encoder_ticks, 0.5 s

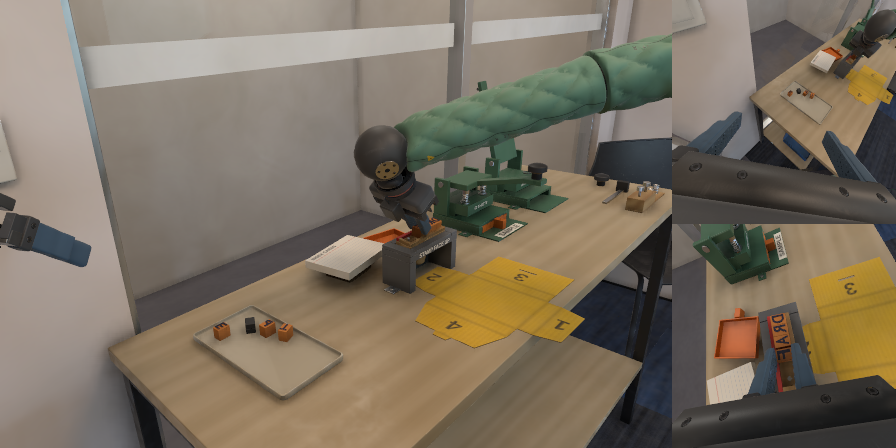R joints 113 37 -116 105 -104 98 141, 809 -249 113, 23 -56 -80, -96 -26 -10, 21. L joints 37 57 5 131 -92 91 6, 614 365 300, 59 -50 -63, -67 -74 -4, 110. Torso joints 503. Camera 99 313 478, 82 -44 -37, -49 -87 -4
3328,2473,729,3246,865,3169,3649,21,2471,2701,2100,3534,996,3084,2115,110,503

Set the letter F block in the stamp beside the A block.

3322,2458,726,3213,901,3195,3603,0,2472,2701,2099,3535,995,3084,2116,110,503
